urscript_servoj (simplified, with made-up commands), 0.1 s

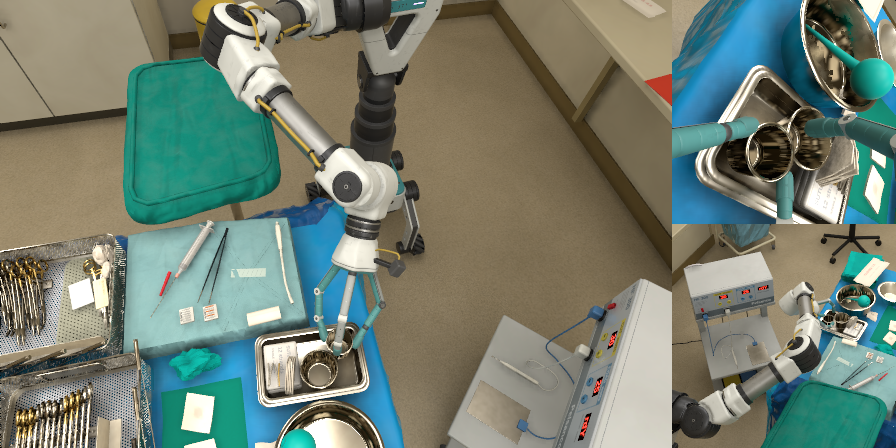R joints -52 137 51 78 -109 58 -48, 813 -396 75, 62 -36 -69, -14 -92 36, 46, tips 0 -30 199, 23 13 198, -27 16 199. Torso joints 256. Camera 1046 -493 859, -51 18 -84, 30 95 2
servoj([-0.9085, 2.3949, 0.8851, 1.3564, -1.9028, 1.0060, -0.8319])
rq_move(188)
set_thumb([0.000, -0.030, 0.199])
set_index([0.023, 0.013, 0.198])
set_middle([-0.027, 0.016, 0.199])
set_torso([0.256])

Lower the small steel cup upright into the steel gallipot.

servoj([-0.8732, 2.4003, 0.8912, 1.3376, -1.8635, 1.0355, -0.8718])
rq_move(210)
set_thumb([0.000, -0.027, 0.199])
set_index([0.022, 0.013, 0.198])
set_middle([-0.023, 0.013, 0.198])
